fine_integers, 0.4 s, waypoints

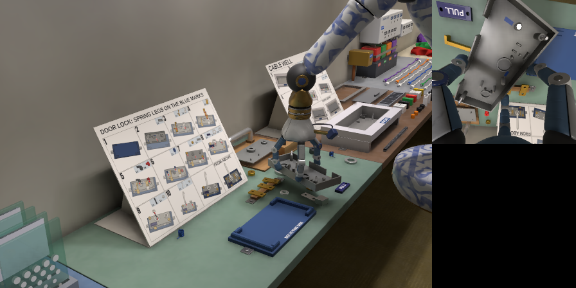R 465 165 900, 0 0 -100, 54 84 0, 98, tips 0 -72 145, 39 28 147, -43 27 148. Base. Camera 143 1299 1426, 42 -83 -36, -90 -44 -2
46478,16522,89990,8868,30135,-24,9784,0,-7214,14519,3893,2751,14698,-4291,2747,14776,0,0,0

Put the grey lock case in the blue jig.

42994,28179,89990,18903,25093,-69,8248,0,-3709,14614,3418,246,14316,-4025,655,14508,7,27,0
